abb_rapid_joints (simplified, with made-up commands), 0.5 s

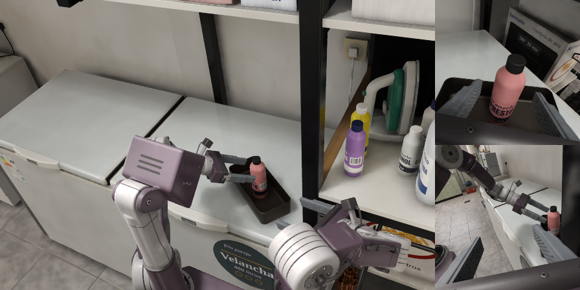R joints 34 -5 138 65 89 -135, 311 -69 1239, 28 91 -32, 96 -29 0, 80. L joints 27 43 104 86 55 -140, 563 205 1045, 62 -61 -50, -70 -71 1, 80. Torso joints 715. Camera -311 -342 2102, 60 44 -67, 48 -86 -14
T_ROB_R: MoveAbsJ [33.8,-5.4,138.3,65.3,89.1,-135.4], v10, fine, tool0;
T_ROB_R: g_MoveTo 79.5;
T_ROB_L: MoveAbsJ [27.3,42.6,104.1,86.4,55.4,-140.4], v10, fine, tool0;
T_ROB_L: g_MoveTo 80.3;
Set_torso [714.6];

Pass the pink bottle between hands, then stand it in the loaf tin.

T_ROB_R: MoveAbsJ [33.7,-5.5,138.3,65.3,89.0,-135.4], v10, fine, tool0;
T_ROB_L: MoveAbsJ [36.7,34.6,107.6,76.3,61.6,-135.9], v200, fine, tool0;
